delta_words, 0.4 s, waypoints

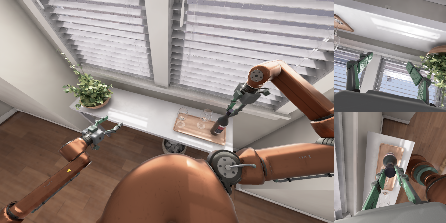R 383 547 374, 1 100 -1, 15 -1 -99, 33. L -361 658 367, 36 43 83, -92 0 40, 112. Camera 862, 0 83 56, 100 0 0

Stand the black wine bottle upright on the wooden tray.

R down 1 near 1 tipleft 1 open 33 L right 0 tipaway 0
